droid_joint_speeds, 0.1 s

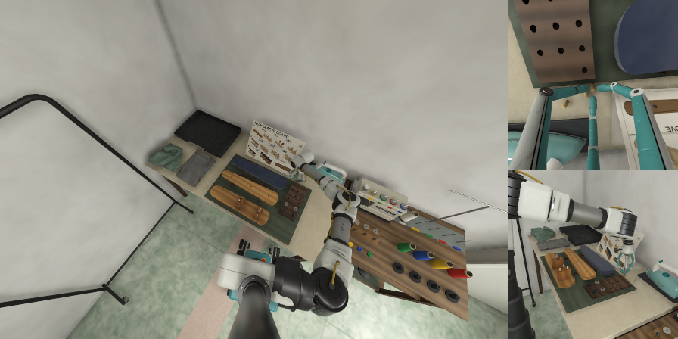R joints 72 24 -98 67 80 -71 7, 672 -163 841, 0 0 -100, 78 62 0, 19, tips 0 -16 199, 14 8 199, -14 8 199. Torso joints 484. Base. Camera 44 9 1993, 48 12 -87, 23 -97 0

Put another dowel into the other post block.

[-0.05, -0.02, 0.00, -0.05, -0.02, 0.04, -0.02, 0.90, 0.000, -0.040, 0.018, 0.045, 0.027, 0.023, -0.041, 0.023, 0.023, 0.000, 0.000, 0.000, 0.00]
